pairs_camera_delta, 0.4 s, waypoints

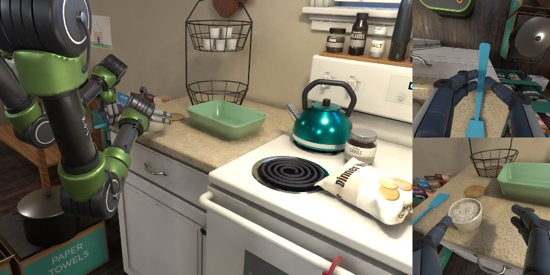R -186 -75 1269, 34 7 94, 92 15 -35, 106, tips 0 -62 146, 12 61 147, -12 61 147. L -382 -59 1381, -1 92 39, -74 -27 62, 7, tips 0 12 144, 12 -12 146, -12 -11 147. Camera 1406, 1 -92 -39

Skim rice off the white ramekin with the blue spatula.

R: position x=-31 y=-1 z=+11 rotation rx=+0.4 ry=-0.5 rz=-0.1 grip=+1 thumb thumb_x=+0 thumb_y=+0 thumb_z=+0 index index_x=+0 index_y=+0 index_z=+0 middle middle_x=+0 middle_y=+0 middle_z=+0 | L: position x=+1 y=-5 z=-2 grip=-7 thumb thumb_x=+0 thumb_y=-25 thumb_z=-14 index index_x=+0 index_y=+20 index_z=-10 middle middle_x=+0 middle_y=+23 middle_z=-11
